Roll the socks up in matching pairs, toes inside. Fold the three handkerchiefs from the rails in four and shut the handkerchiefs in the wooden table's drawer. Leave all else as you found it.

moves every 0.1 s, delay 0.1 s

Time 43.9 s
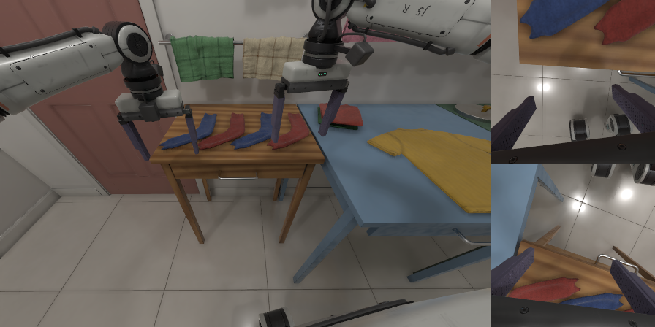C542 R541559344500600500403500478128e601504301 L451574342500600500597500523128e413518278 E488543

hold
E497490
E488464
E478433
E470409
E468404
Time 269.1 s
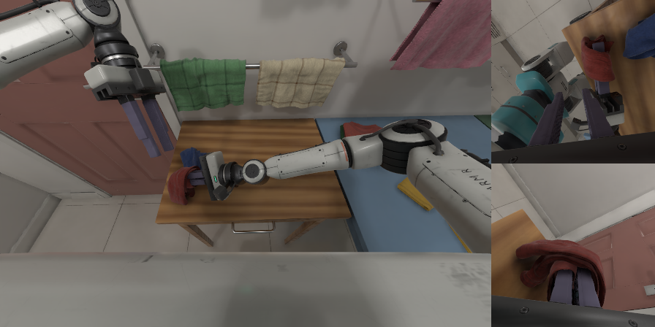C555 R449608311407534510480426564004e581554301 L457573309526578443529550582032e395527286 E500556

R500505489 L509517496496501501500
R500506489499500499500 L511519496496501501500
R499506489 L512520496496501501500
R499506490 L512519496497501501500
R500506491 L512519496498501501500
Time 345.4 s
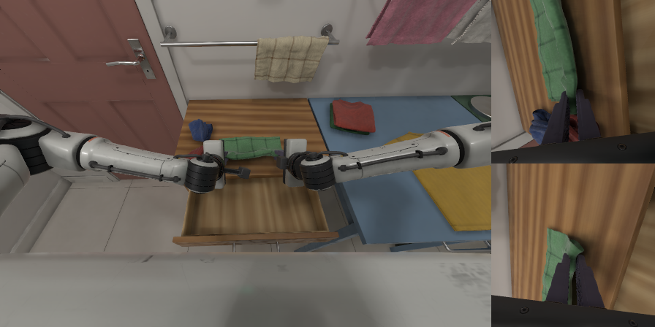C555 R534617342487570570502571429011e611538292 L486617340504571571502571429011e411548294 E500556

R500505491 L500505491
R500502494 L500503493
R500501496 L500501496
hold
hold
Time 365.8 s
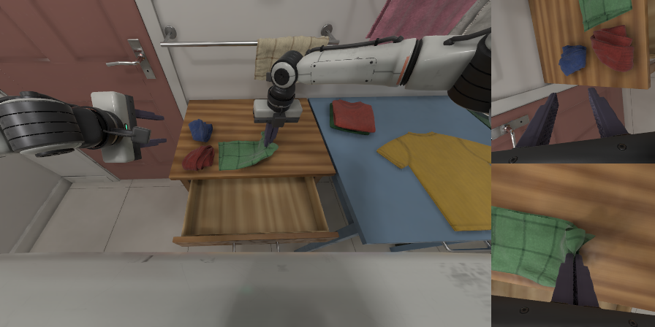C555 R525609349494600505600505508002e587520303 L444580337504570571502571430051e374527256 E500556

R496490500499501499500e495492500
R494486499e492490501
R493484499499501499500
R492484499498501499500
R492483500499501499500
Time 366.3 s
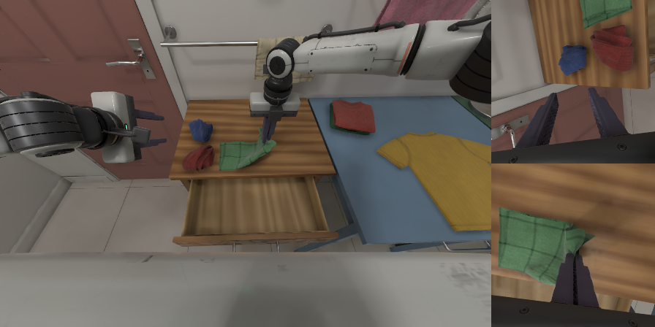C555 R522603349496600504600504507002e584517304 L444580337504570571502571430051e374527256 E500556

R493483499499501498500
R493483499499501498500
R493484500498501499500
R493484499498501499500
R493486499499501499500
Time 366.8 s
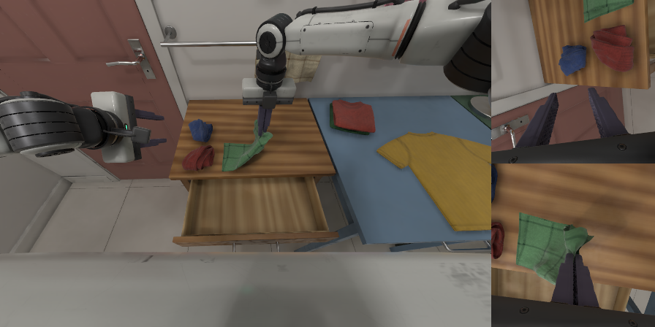C555 R518594348498600501600502505002e579513304 L444580337504570571502571430051e374527256 E500556

R495489500e492492500
R497494500
hold
hold
hold
hold
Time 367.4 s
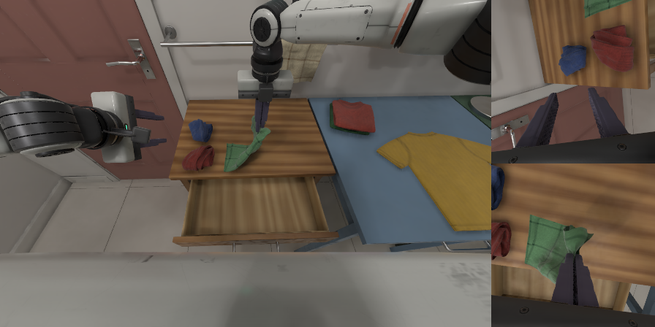C555 R516590348499600500600501504002e576511304 L444580337504570571502571430051e374527256 E500556

R499496500
R497490499500500499500
R494484498
R492481498
R491477498
R490475497499501500500
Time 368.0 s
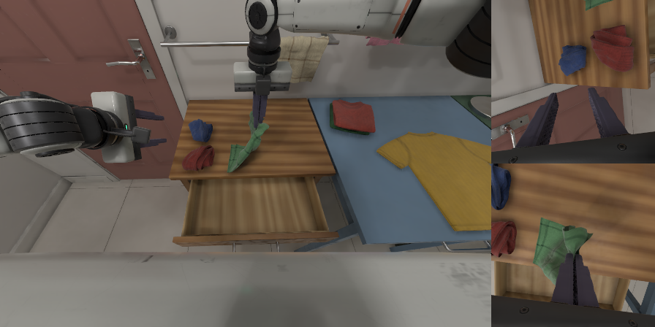C555 R514585347500600501600500504002e574508303 L444580337504570571502571430051e374527256 E500556

R490476496e490488497
R490479496e490488497
R491483496
R492485496
R494488492
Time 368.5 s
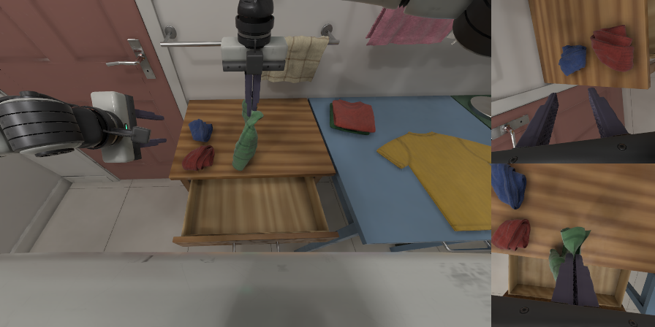C555 R508572345500600500600500503002e570502302 L444580337504570571502571430051e374527256 E500556

R496490486
R498491480
R499492475e509488495
R500493472
R501495470
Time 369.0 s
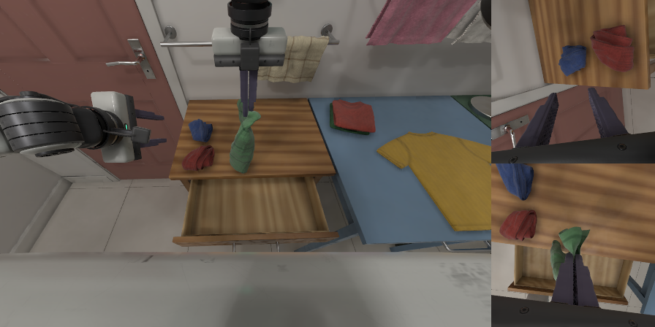C555 R506566337500600500600500503002e572498300 L444580337504570571502571430051e374527256 E500556

R501498471
R500500473
R500502473e506492495
R501503472
R501504471
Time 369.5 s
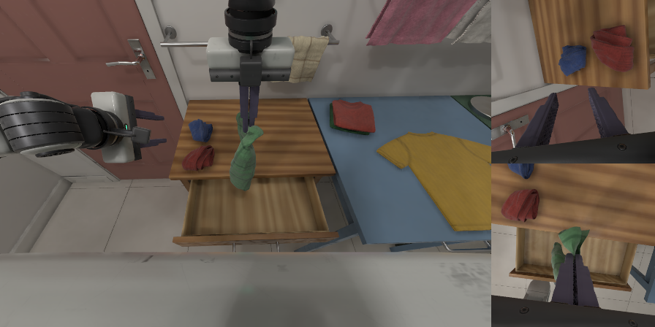C555 R507565321500600500600500503002e578494297 L444580337504570571502571430051e374527256 E500556

R501504473
R501506476
R500507480
R500509485e500498499
R500512488
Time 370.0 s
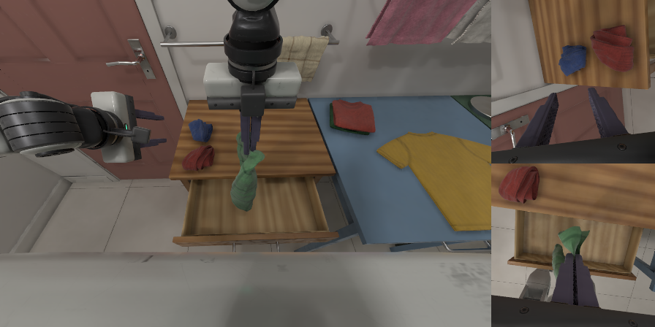C555 R507568307500600500600500503002e581492296 L444580337504570571502571430051e374527256 E500556

R500517490 L500500500
R501522492
R501524495
R500522496
R500517498e496503502
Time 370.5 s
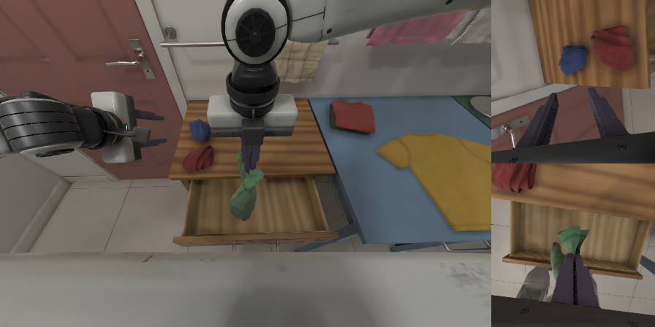C555 R508578302500600500600500503002e581495297 L444580337504570571502571430051e374527256 E500556

R500511499e496501501
R500506500
R500502500
hold
hold
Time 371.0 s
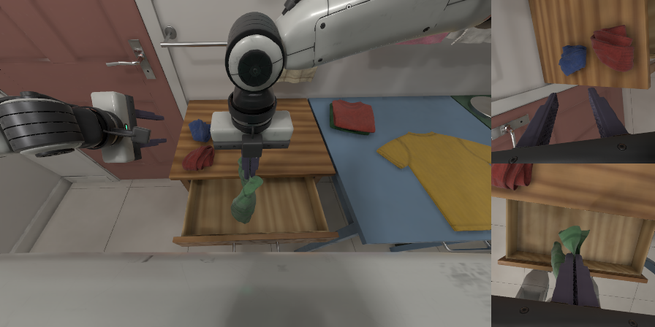C555 R508584302500600500600500503002e580497298 L444580337504570571502571430051e374527256 E500556

hold
hold
hold
hold
hold
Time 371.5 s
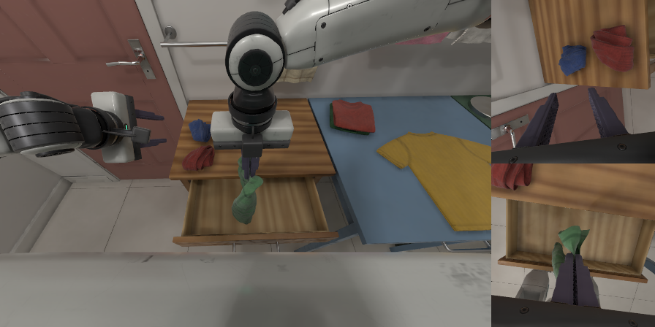C555 R508584302500600500600500503002e580497298 L444580337504570571502571430051e374527256 E500556

hold
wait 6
R497502501
R493504501
R489506502
R487508503
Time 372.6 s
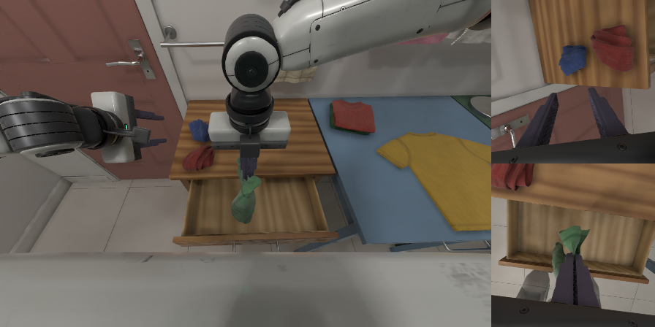C555 R506585302500600500600500503002e579497299 L444580337504570571502571430051e374527256 E500556

R486510503
R486511503
R487513503
R489513503
R492513503501499500500
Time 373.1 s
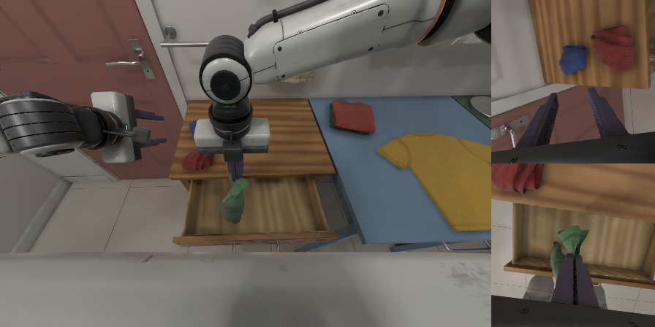C555 R500589303500600499600500503002e571501301 L444580337504570571502571430051e374527256 E500556

R495514502e492505502
R499514501e495504501
R502515500e498506502
R505515500e502506502
R507516501
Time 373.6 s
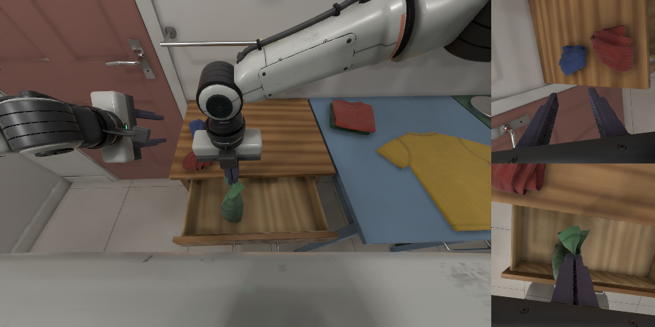C555 R497598304500600500600499504002e567504303 L444580337504570571502571430051e374527256 E500556

R509516502
R510515501
R511515501
R511514501
R511513501
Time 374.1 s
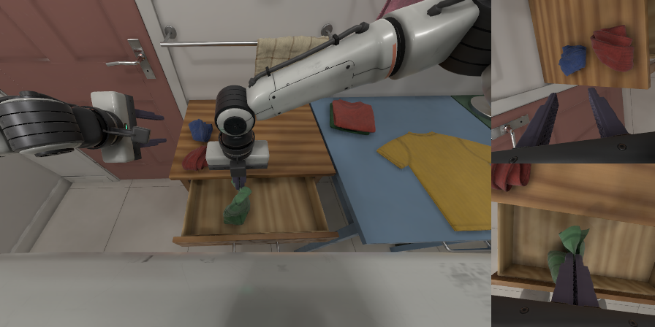C555 R502606305500600500600500504002e570508304 L444580337504570571502571430051e374527256 E500556

R512512501
R514511500
R514511500e508501499
R512510500
R511508500
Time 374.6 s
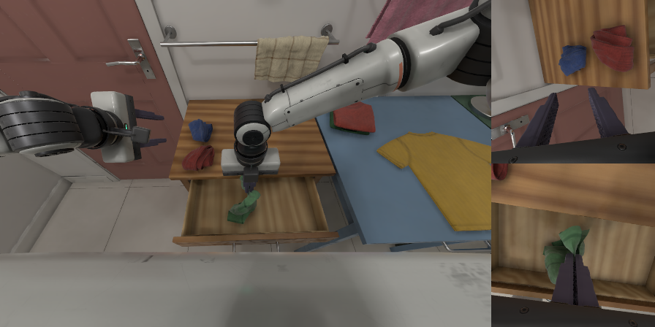C555 R509613305500600500600500504002e575511304 L444580337504570571502571430051e374527256 E500556

R508505500
R506503500
R503502500
R501501500
hold
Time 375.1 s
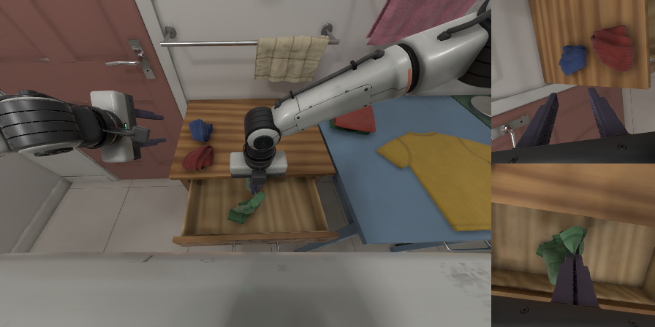C555 R513616306500600500600500504002e578512304 L444579337504570571502571430051e374527256 E500556

hold
hold
hold
R502501500
R505502500
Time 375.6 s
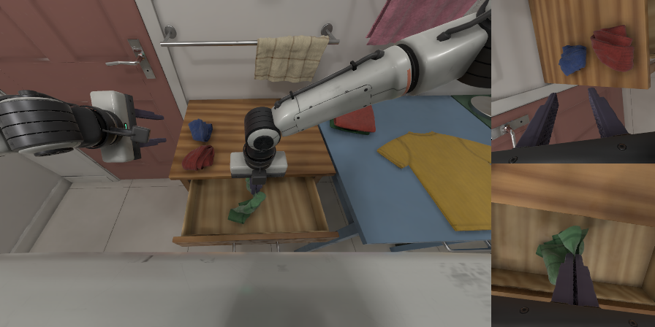C555 R513616306500600500600500504002e578512304 L444579337504570571502571430051e374527256 E500556

R509504500
R512506501
R515507501
R516507500499501500500
R515507501
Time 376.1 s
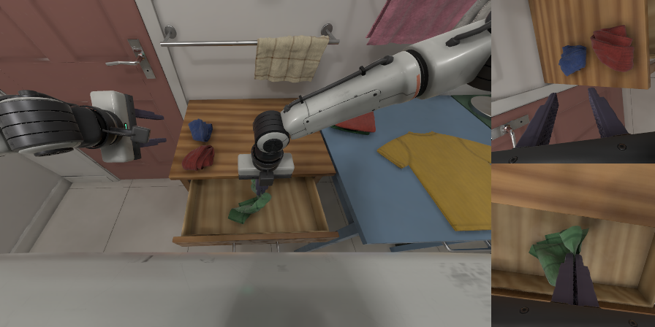C555 R518618306500600500600500504002e583513303 L444580337504570571502571430051e374527256 E500556

R515508501
R516508501
R516508501e510500497
R515509500
R515508501
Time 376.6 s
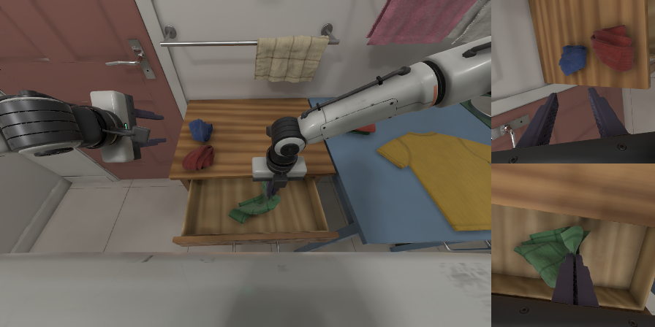C555 R527623306500600500600500503002e589514302 L444580337504570571502571430051e374527256 E500556

R515509501
R515509500e515510496
R515509500e518515495
R515508501e517512494
R515509501
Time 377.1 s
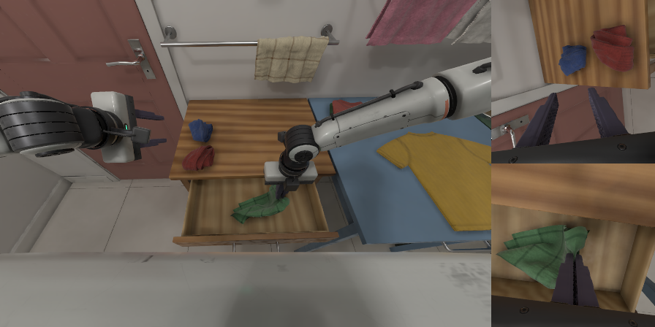C555 R535628307500600500600500503002e597519299 L444580337504570571502571430051e374527256 E500556

R514509500e514510494
R513508500e516514493
R512508501
R510506501
R506504500
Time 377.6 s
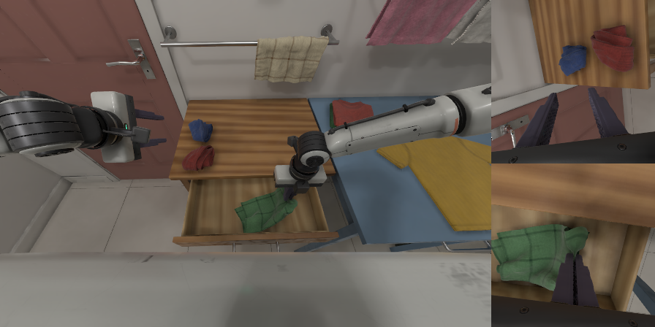C555 R542632307500600500600500503002e605525296 L444580337504570571502571430051e373527256 E500556

R503502499
hold
hold
hold
R502501502
R504502503
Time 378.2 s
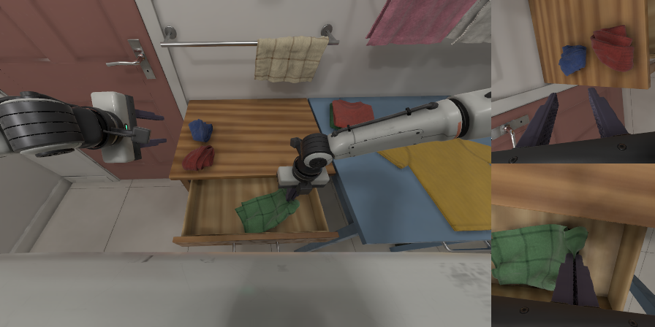C555 R544633307500600500600500503002e606525296 L444580337504570571502571430051e374527256 E500556

R507504503
R510504503e510506494
R511504504e513510492
R511504504e511508493
R511504503e509503495
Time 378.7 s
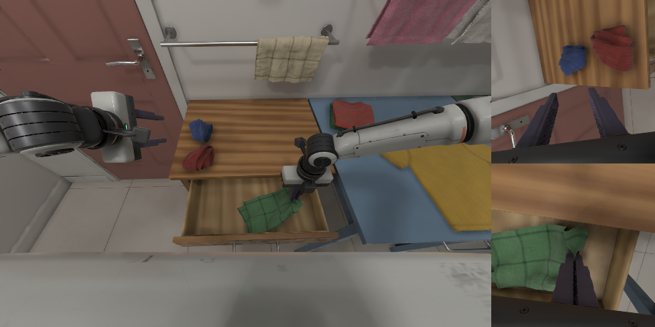C555 R548635309500600500600500503002e610528293 L444580337504570571502571430051e374527256 E500556

R511503503e508502494
R511503503e508502494
R511502502e507499495
R511502501e509501493
R511502501e511505491
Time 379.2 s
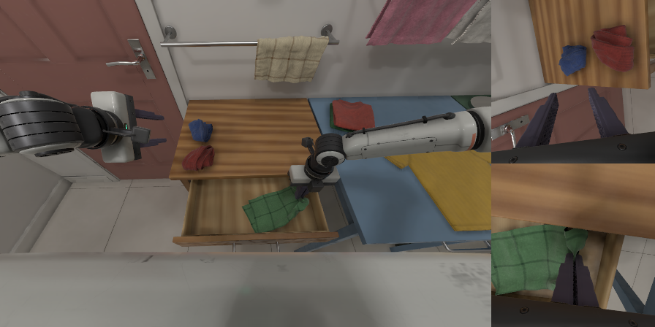C555 R554637310500600500600500503002e614529290 L444580337504570571502571430051e374527256 E500556

R512502500e512505490
R512502499e510504491
R509502499501499500500e509502492
R506501499e505501495
R503500499500500500500
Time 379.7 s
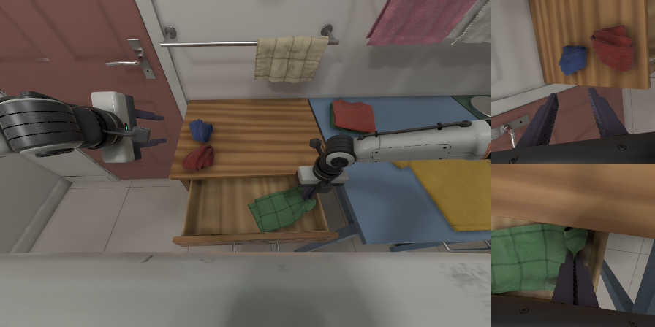C555 R560638310500600500600500504002e619531285 L444580337504570571502571430051e374527256 E500556

R501500500
hold
hold
R498499499
R497498499500499500500
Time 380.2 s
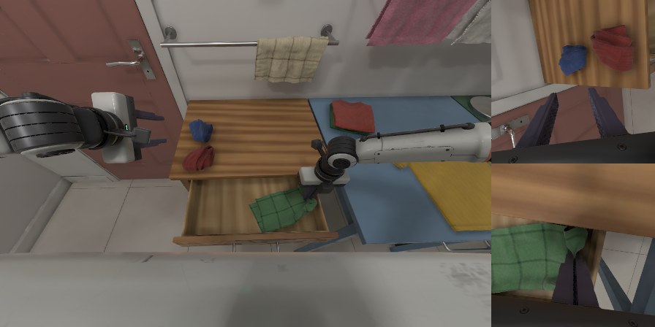C555 R561638310500600500600500504002e620532285 L444580337504570571502571430051e374527256 E500556

R494497498500497500500
R492496497500497500500
R490496497500497500500
R489496496500496500500
R488497495499495500500
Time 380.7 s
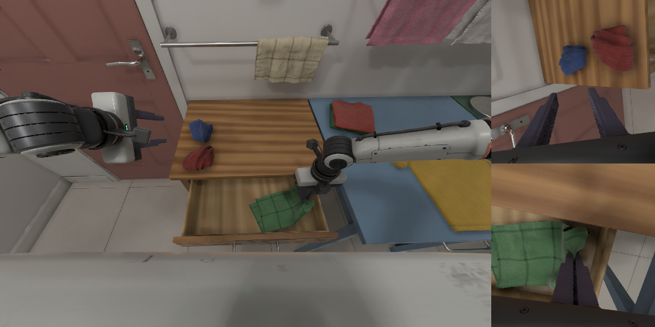C555 R557637309500600500600500509002e619531286 L444580337504570571502571430051e374528256 E500556

R488497495499495500500
R488498496500496500500
R488499496500496500500
R488500495500495500500
R488499495500495500500
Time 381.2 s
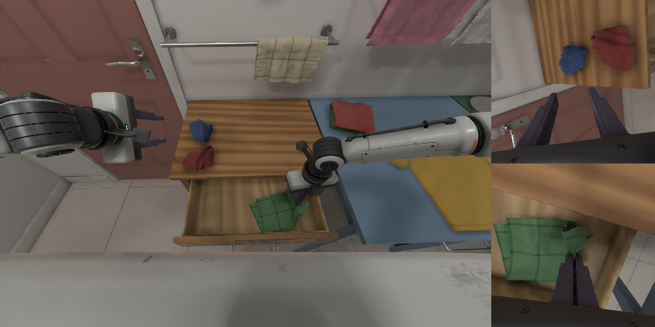C555 R550635306500600500598500518002e614531290 L444580337504570571502571430051e374528256 E500556

R487499495500495500500
R487500495500496500500
R488500495500497500500
R488500495500497500500
R488502496
